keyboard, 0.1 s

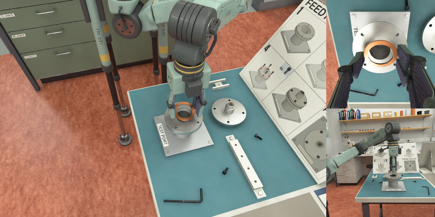R 48 482 383, 0 100 0, 97 0 26, 54. Base. Camera 591, -1 78 63, 100 2 0

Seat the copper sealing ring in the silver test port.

> d1 f2 x6
